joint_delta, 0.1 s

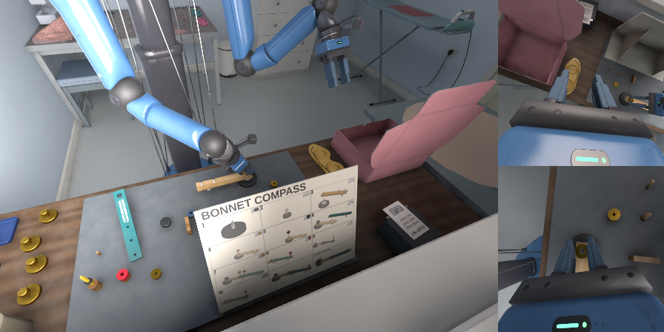R joints -28 6 81 32 -74 110, 417 96 74, -3 57 -82, 100 5 -1, 25. L joints 40 4 135 25 -107 154, 444 408 346, 61 0 -79, 0 -100 0, 45. Torso joints 752. Base. Camera 855 -206 689, -54 38 -75, 53 85 4

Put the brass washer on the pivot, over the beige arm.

R500501489502509494494 B500500500
